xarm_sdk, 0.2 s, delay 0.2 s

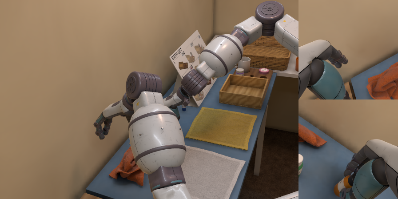R 798 -134 866, 0 1 -100, 100 0 0, 29, tips 21 34 154, 30 82 155, 5 83 155. L 837 185 1034, 0 0 -100, -100 0 0, 119, tips 22 14 152, 30 -130 154, 6 -130 154. Camera 343 943 1693, 38 -77 -50, -91 -40 -8
right.set_servo_cartesian([798.1, -134.1, 866.5, 179.9, -0.3, 90.2])
right.set_gripper_position(205)
right.move_thumb(21.3, 33.6, 153.7)
right.move_index(29.8, 82.2, 154.7)
right.move_middle(5.5, 83.1, 154.7)
left.set_servo_cartesian([837.1, 185.4, 1034.0, 180.0, 0.0, -90.0])
left.set_gripper_position(850)
left.move_thumb(21.5, 13.6, 151.9)
left.move_index(29.9, -129.6, 153.6)
left.move_middle(5.8, -130.1, 154.5)

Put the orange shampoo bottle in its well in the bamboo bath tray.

right.set_servo_cartesian([798.1, -134.2, 866.3, 179.9, -0.3, 90.2])
right.set_gripper_position(93)
right.move_thumb(21.8, 38.2, 151.8)
right.move_index(29.8, 79.9, 153.7)
right.move_middle(5.5, 81.2, 154.5)
left.set_servo_cartesian([837.1, 185.6, 1034.0, 180.0, 0.0, -90.0])
